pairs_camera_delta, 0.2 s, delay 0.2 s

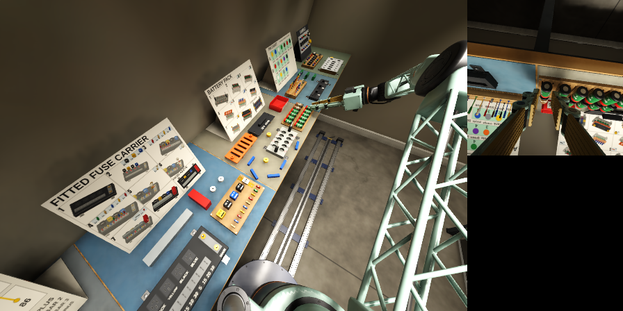R 527 -322 1005, -68 -2 74, -56 66 -50, 29. Base. Camera 1513, 0 -60 -80

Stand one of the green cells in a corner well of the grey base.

position x=+1 y=+6 z=+8 rotation rx=+0.0 ry=+0.1 rz=+0.0 | base forward=+0 left=+0 turn_left=+0.0
